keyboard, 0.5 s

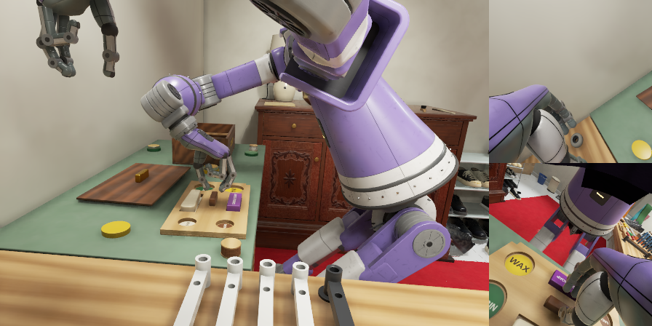R -62 256 721, 4 100 0, 100 -4 -5, 21, tips 15 29 124, 23 65 125, 6 66 125, -10 40 66. L -234 0 491, 0 100 0, 99 0 -10, 45, tips 15 -9 125, 21 -71 127, 4 -67 126, -10 -40 66. Base. Camera 1072, 1 27 96, 100 -4 0

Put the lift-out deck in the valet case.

R> f21 z2 middle 0 -1 0 L> x1
